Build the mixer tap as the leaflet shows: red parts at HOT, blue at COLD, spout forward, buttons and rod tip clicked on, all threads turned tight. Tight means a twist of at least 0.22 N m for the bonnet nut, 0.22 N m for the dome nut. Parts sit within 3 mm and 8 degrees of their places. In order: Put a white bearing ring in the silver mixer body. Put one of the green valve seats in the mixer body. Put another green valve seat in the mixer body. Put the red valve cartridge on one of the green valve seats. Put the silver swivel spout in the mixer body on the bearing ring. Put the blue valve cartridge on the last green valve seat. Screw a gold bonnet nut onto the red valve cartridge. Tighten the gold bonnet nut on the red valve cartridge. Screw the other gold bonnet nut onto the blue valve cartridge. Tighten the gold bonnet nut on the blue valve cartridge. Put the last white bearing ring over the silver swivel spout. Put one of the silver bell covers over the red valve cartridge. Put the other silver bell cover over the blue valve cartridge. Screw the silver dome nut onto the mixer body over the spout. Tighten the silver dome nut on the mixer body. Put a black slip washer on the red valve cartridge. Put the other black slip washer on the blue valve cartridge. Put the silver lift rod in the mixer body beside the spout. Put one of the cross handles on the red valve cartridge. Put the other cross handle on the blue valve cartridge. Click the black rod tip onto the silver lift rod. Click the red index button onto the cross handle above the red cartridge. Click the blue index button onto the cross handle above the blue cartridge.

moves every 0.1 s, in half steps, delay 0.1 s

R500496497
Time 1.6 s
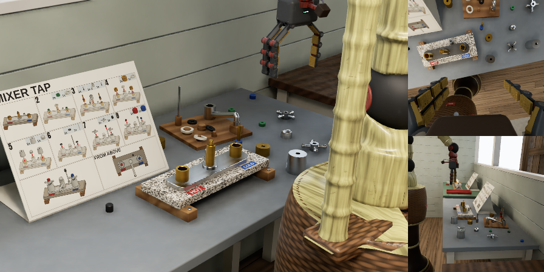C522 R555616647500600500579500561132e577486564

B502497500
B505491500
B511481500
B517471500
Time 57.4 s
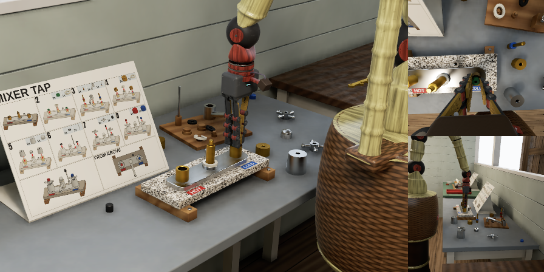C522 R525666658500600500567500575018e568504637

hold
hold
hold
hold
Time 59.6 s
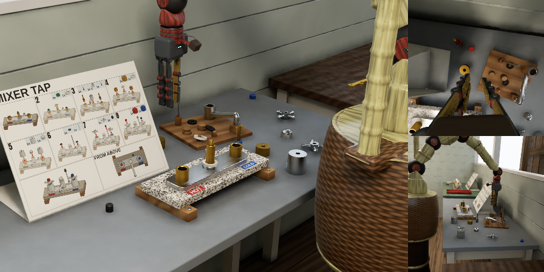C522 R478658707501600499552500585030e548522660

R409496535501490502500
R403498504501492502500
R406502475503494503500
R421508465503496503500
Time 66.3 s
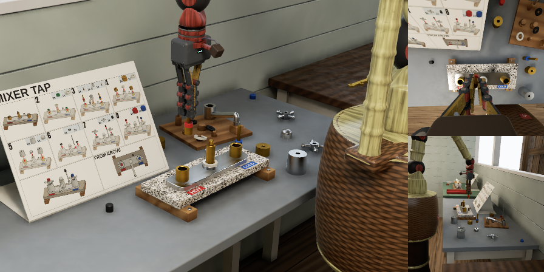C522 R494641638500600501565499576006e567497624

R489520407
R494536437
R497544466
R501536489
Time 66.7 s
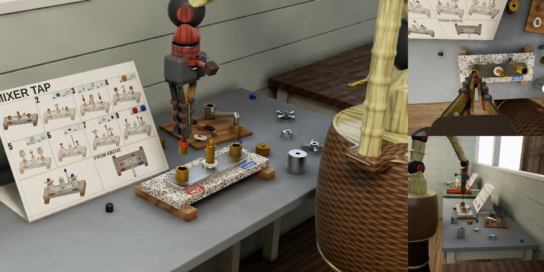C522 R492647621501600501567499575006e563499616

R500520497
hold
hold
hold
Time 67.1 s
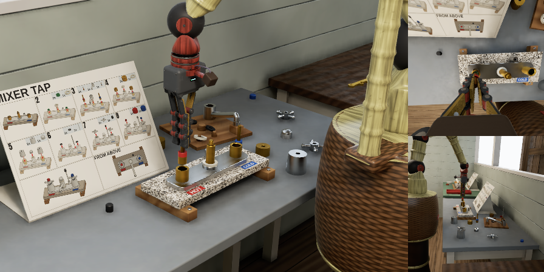C522 R492651621500600500567500575006e559502616

hold
hold
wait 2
R503504500
R504512502
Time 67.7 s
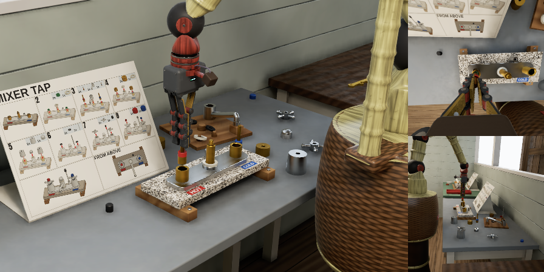C522 R492651620500600500567500575006e559502616

R504514502
R503510500
R503508500
R504508499
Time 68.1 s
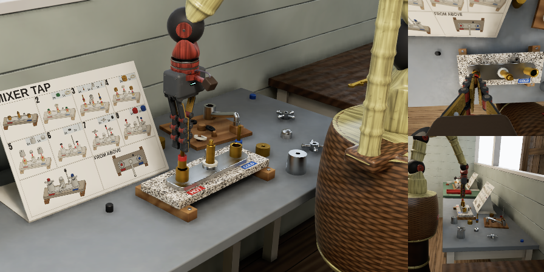C522 R492654621501600500567500575006e558504616

R503504500
hold
hold
hold
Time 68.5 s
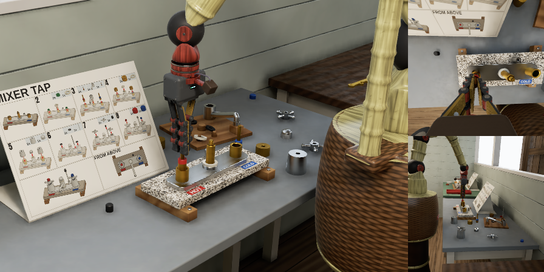C522 R492656621501600500567500575006e557504617

R503506497
R503514497
R503516500
R503508500
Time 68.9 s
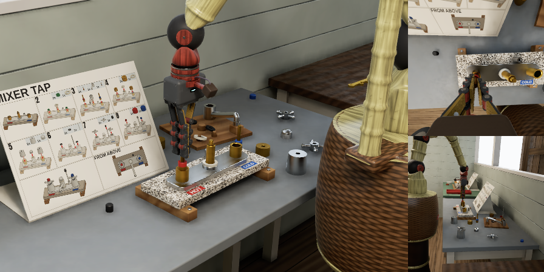C522 R492658621501600500567499575006e555506616

R503502500
hold
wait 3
R503498500
hold
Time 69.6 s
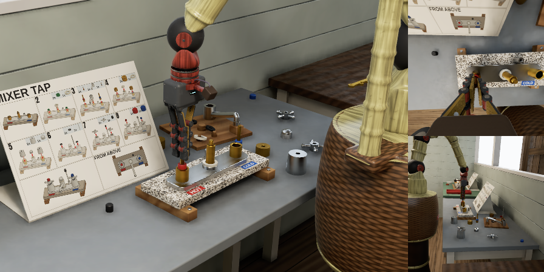C522 R492659621501600500567500575006e555506617

hold
R502498499500502500515
hold
hold
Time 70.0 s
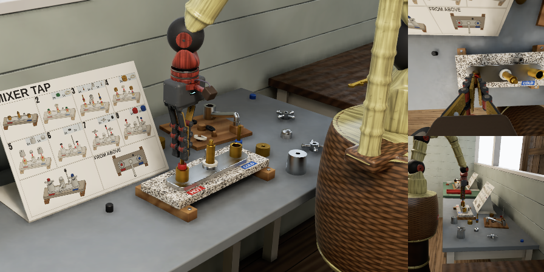C522 R492659621501600500567500574006e554507617

hold
hold
R503498500
hold
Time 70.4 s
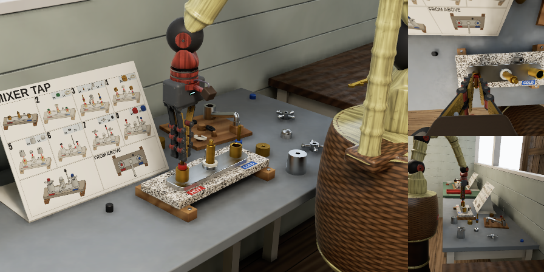C522 R491659621501600500567499574016e554507617

hold
hold
hold
R503474500501500502530
R503450500
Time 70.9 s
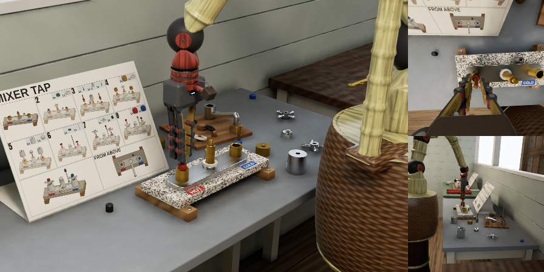C522 R492659621501600500567500574021e554507617

R503418500
R504404507
R505420543
R512456579499502498500
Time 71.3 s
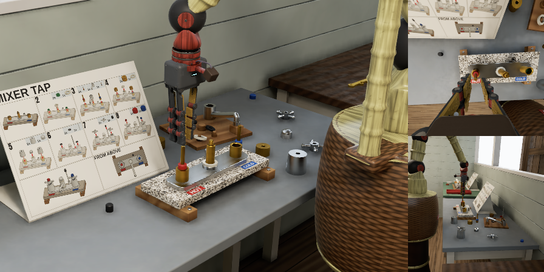C522 R492645621499600501567500574029e563499616

R515484608
R513492615499504498500
R518496614
R519496612503504500500
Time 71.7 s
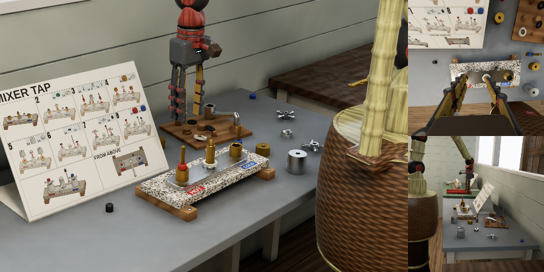C522 R494640641500600499568501573051e567497624

R519496612503504500500
R516496615503506500500
R516498615503506500500
R516498615503506500500
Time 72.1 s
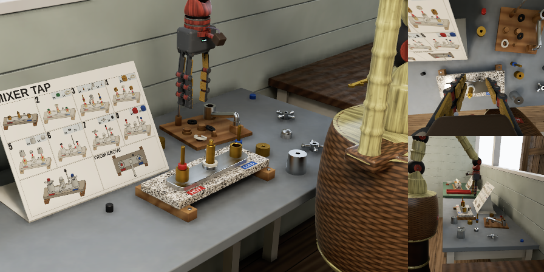C522 R497640664500600499571501571051e567498635

R518498614
R516496615503506500500
R516498615503506500500
R515498613503506500500
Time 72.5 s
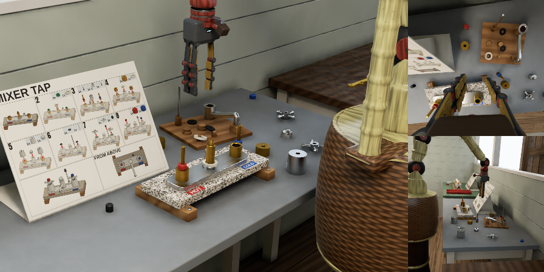C522 R500640688500600499573501568051e567501645

R517498612502506499500
R518496614
R518496614503504500500
R516496615503504500500
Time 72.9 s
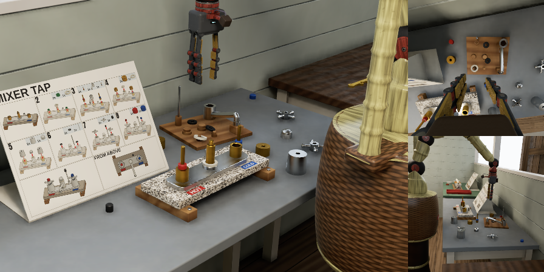C522 R503640711500600499576501565051e566506657

R518498614503506500500
R517498612
R517506609501504502500
R515518600
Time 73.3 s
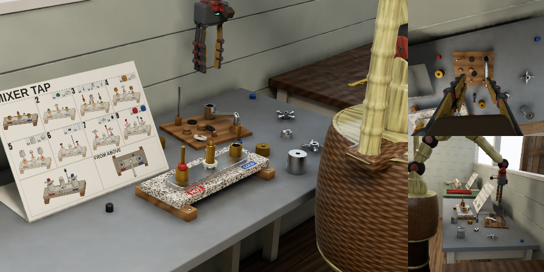C522 R506640735500600499578500563051e566513670

R511556562
R505590525
R503604497
R502592496
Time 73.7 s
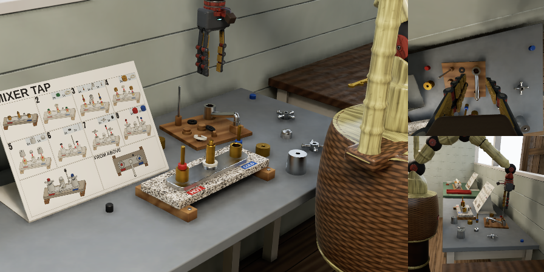C522 R508651749500600499578501562051e563524681

R503574495503500500500
R505558496
R503536497
R503520497
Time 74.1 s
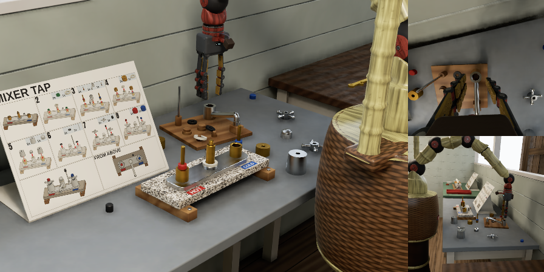C522 R508668749500600500579500562051e560533684

R502506499
hold
hold
hold
R503516497
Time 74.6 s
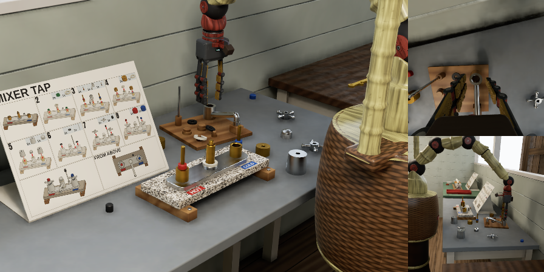C522 R508671749500600500579500562051e559535685

R503534497
R503546497
R501538502
R502528499
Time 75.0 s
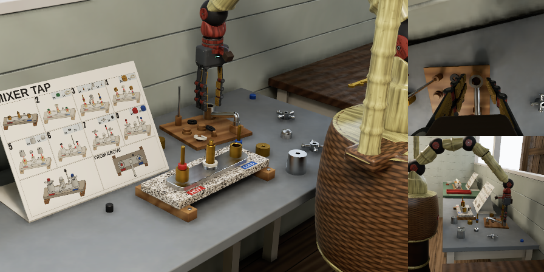C522 R508677749500600500579500562051e558539687

R503516497
hold
R503498500
hold
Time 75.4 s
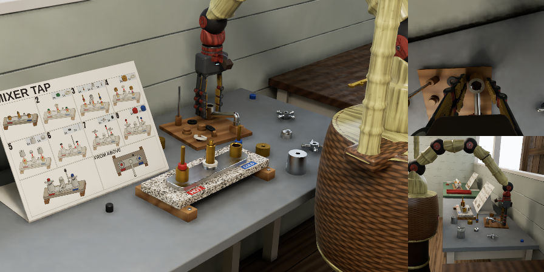C522 R508682749500600500579500562051e557542687

hold
R503496500500502500460
R503496500500502500460
R503496500500500500460
hold
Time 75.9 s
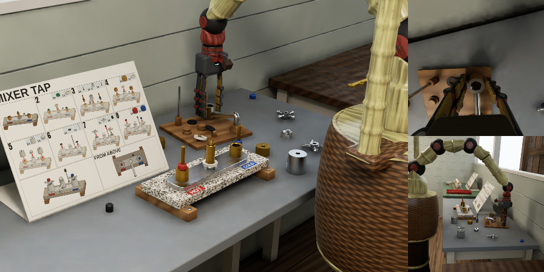C522 R508682749500600500579500561051e557542688

hold
R503496497500500500460
R503496497500500500460
R502496499501500502463
